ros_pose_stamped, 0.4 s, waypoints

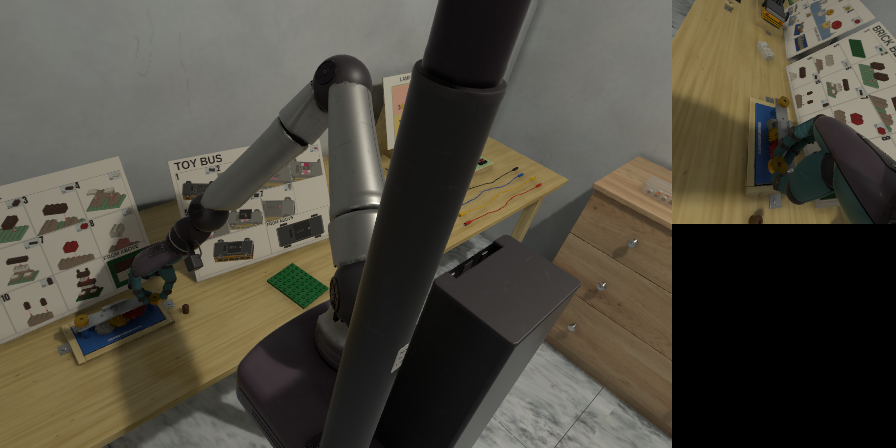R 492 141 855, 0 0 -100, 48 88 0, 16, tips 14 32 124, 24 65 126, 7 63 125, -10 41 57, -22 41 51. Base. Camera -192 380 1621, 53 -59 -61, -66 -74 14
pose: {position: {x: 0.4923, y: 0.1414, z: 0.8547}, orientation: {x: -0.248, y: -0.969, z: 0.000, w: 0.001}}
gripper: {position: 0.0165}
thumb: {thumb_x: 0.0140, thumb_y: 0.0325, thumb_z: 0.1240}
index: {index_x: 0.0239, index_y: 0.0653, index_z: 0.1259}
middle: {middle_x: 0.0066, middle_y: 0.0626, middle_z: 0.1247}
ring: {ring_x: -0.0102, ring_y: 0.0413, ring_z: 0.0568}
little: {little_x: -0.0216, little_y: 0.0410, little_z: 0.0514}
base: {forward: 0.0000, left: 0.0000, turn_left: 0.000}

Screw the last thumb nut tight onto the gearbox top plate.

pose: {position: {x: 0.5349, y: 0.1402, z: 0.8487}, orientation: {x: -0.003, y: -1.000, z: -0.003, w: 0.000}}
gripper: {position: 0.0012}
thumb: {thumb_x: 0.0170, thumb_y: 0.0470, thumb_z: 0.1201}
index: {index_x: 0.0229, index_y: 0.0548, index_z: 0.1229}
middle: {middle_x: 0.0056, middle_y: 0.0576, middle_z: 0.1227}
ring: {ring_x: -0.0102, ring_y: 0.0435, ring_z: 0.0556}
little: {little_x: -0.0214, little_y: 0.0415, little_z: 0.0508}
base: {forward: 0.0000, left: 0.0001, turn_left: 0.000}
